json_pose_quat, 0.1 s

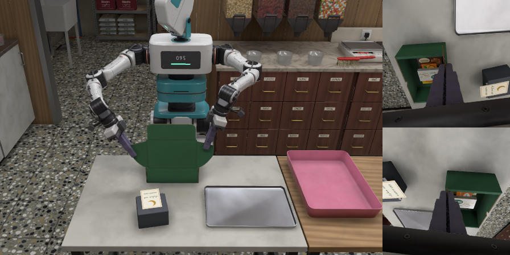R 616 -200 159, 5 49 -87, -99 10 0, 2. L 619 120 201, 3 -31 -95, 100 9 0, 2. Base. Camera 1966 43 1072, -87 1 -50, 0 100 1
{"right": {"position": [0.616, -0.200, 0.159], "rotation": [0.192, -0.648, 0.717, 0.171], "gripper": 0.002}, "left": {"position": [0.619, 0.120, 0.201], "rotation": [0.116, 0.667, 0.729, -0.105], "gripper": 0.002}, "base": [0.000, 0.000, 0.000]}

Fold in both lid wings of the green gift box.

{"right": {"position": [0.605, -0.198, 0.159], "rotation": [0.206, -0.583, 0.770, 0.154], "gripper": 0.000}, "left": {"position": [0.611, 0.119, 0.201], "rotation": [0.125, 0.601, 0.784, -0.094], "gripper": 0.000}}
